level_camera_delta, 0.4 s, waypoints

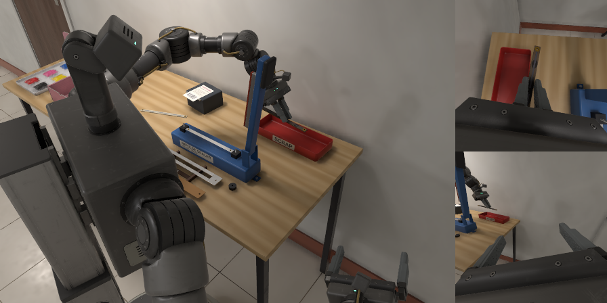R 243 653 443, 44 7 90, 86 -32 -40, 110. L 157 758 1089, 44 82 -37, -75 11 -65, 13. Base. Camera 1683, -4 64 77, 100 6 0

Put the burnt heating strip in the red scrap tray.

R500500500 L536570541505489494487 B500500500
